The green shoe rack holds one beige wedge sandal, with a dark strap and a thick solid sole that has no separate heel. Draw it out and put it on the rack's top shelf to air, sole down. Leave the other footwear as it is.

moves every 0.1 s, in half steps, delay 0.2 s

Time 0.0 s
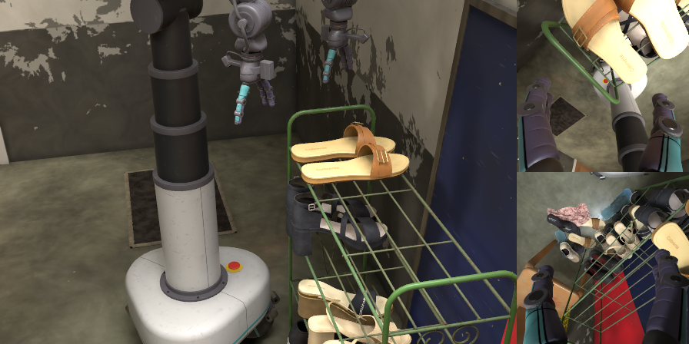C529 R495619525500600500556500583083t500450596i508549597m492549597e474525534 L540624586500600500444500417083t500550596i508451597m492451597e525531606

hold
R498502508502508504500 L498500503
R496508523505522507500 L496500511
R494516536508536509500 L494498515
R492520546514546512500 L492498518
R492520551517550514500 L493500521
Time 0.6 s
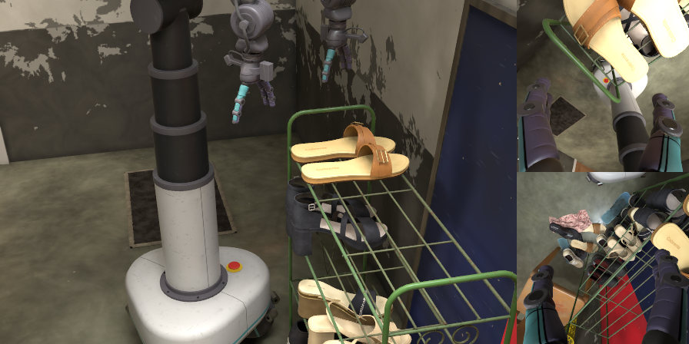C529 R495620528497600503565500576083t500450596i508549597m492549597e475526535 L539624588500600500444500417083t500550596i508451597m492451597e525531606

R491522552518554513500 L492500523
R492522551519556511500 L491500525
R491522548520554509500 L490498526
R493520544521554507500 L488498530
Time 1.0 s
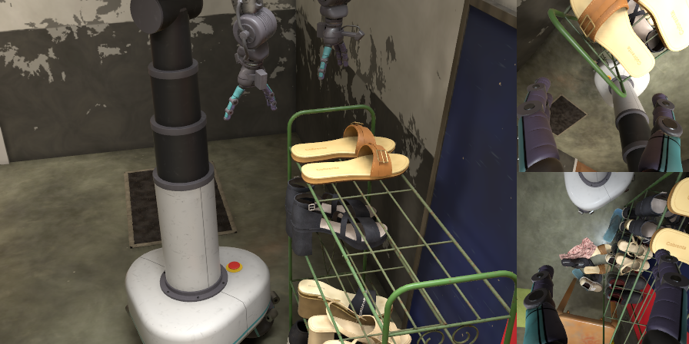C529 R493625539491598518589500546083t500450596i508549597m492549597e477530536 L538624592500600500444500417083t500550596i508451597m492451597e525529607

R496520544523556504500 L488500533
R497520542522556501500 L488500533
R497518537521554500500 L488500533
R499516534520554497500 L486500533
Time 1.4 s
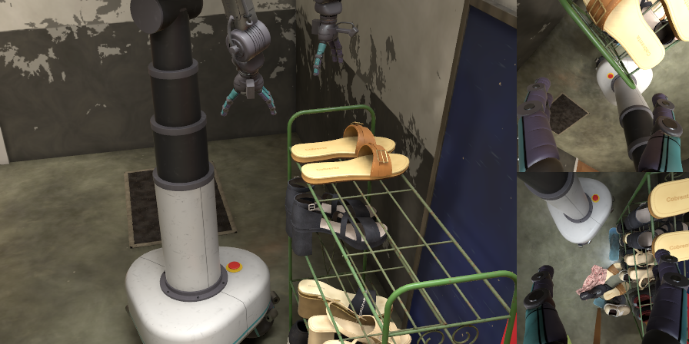C529 R492630549498593536600500506083t500450596i508549597m492549597e476536531 L535624599500600500444500417083t500550596i508451597m492451597e525527609

R499516534521556496500 L487498536
R501516531520556493500 L488498534
R504516525519556490500 L488500534
R506516522518554489500 L487500532
